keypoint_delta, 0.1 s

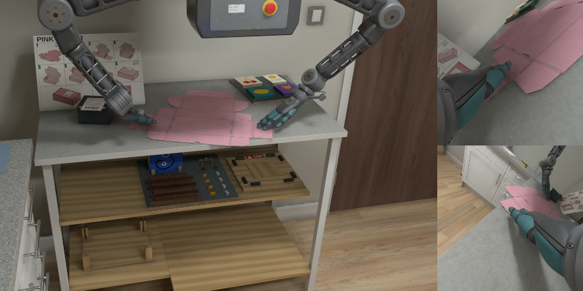R 291 848 1730, -2 100 -1, -94 -2 -34, 31, tips 56 104 74, 27 144 95, 3 157 98, -17 147 96. L -267 848 1634, 0 100 3, -30 3 -95, 31, tips 56 -104 74, 28 -144 96, 3 -156 98, -17 -145 97. Base. Camera 1732, 2 47 88, 100 -4 0

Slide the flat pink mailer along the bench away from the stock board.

R513503489501499502512501500t500500500i501500500m502494508r500499500 L518502465501499498495501490t500500500i501500497m504508509r500500500 B500500500
